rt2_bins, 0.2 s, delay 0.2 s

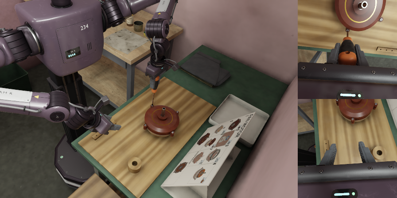R 419 -56 210, 0 67 -74, 100 0 0, 52. L 375 233 229, 0 0 -100, 13 -99 0, 32. Base. Camera 865 -371 924, -45 53 -72, 70 71 8

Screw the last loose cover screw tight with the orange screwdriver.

0 128 128 128 128 128 128 135 128 129 128 127 127 49 255 128 128 128
